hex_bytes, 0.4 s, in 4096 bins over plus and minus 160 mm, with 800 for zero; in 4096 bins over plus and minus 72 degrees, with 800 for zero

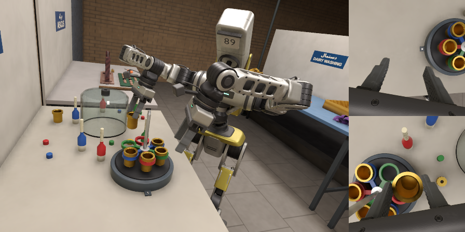R -114 354 816, -30 94 -17, -51 0 86, 51. L 63 294 526, -34 94 -1, -3 0 100, 60. Base. Camera 571, 6 39 92, 99 -16 0

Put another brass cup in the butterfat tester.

61D65E8BB8037FB7EAA1E80080080080080080073B800800800
